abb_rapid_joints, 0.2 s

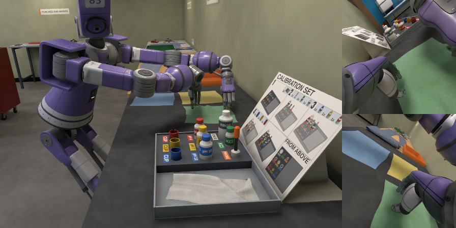R joints 105 -6 -84 59 100 -56 -41, 488 233 36, -1 7 -100, -14 99 7, 37, tips 15 21 124, 21 73 126, 4 73 125, -13 74 122. L joints 107 30 -71 33 110 -78 -78, 656 244 40, 0 0 -100, -28 96 0, 31, tips 15 -25 124, 21 -70 125, 4 -72 125, -12 -74 122. Torso joints 386. Base. Camera 773 -1040 480, -29 89 -36, 95 30 -3
T_ROB_R: MoveAbsJ [105.4,-6.2,-83.9,59.3,99.6,-56.1,-41.0], vmax, fine, tool0;
T_ROB_R: g_MoveTo 37.0;
T_ROB_R: Set_thumb [15.3,20.6,124.4];
T_ROB_R: Set_index [20.9,72.5,125.6];
T_ROB_R: Set_middle [4.0,72.8,125.5];
T_ROB_R: Set_ring [-12.6,73.6,121.7];
T_ROB_L: MoveAbsJ [107.1,30.2,-71.3,32.7,110.0,-77.6,-77.8], vmax, fine, tool0;
T_ROB_L: g_MoveTo 30.8;
T_ROB_L: Set_thumb [15.4,-25.2,123.6];
T_ROB_L: Set_index [20.9,-69.6,124.9];
T_ROB_L: Set_middle [4.1,-72.3,124.7];
T_ROB_L: Set_ring [-12.4,-73.7,121.8];
Set_torso [386.2];
Set_base [0.0,0.0,0.0];

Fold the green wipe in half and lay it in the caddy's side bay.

T_ROB_R: MoveAbsJ [104.3,-1.7,-82.1,62.8,101.1,-58.6,-45.4], vmax, fine, tool0;
T_ROB_R: g_MoveTo 37.7;
T_ROB_R: Set_thumb [15.3,20.1,124.4];
T_ROB_R: Set_index [21.0,72.9,126.0];
T_ROB_R: Set_middle [4.5,72.5,126.3];
T_ROB_R: Set_ring [-12.5,74.1,121.6];
T_ROB_L: MoveAbsJ [108.4,26.3,-72.7,31.3,107.2,-77.1,-75.3], vmax, fine, tool0;
T_ROB_L: g_MoveTo 38.0;
T_ROB_L: Set_thumb [14.8,-20.0,124.1];
T_ROB_L: Set_index [20.9,-73.0,125.5];
T_ROB_L: Set_middle [4.1,-73.8,125.6];
T_ROB_L: Set_ring [-12.4,-73.9,121.8];
Set_base [-0.1,-0.1,0.0];
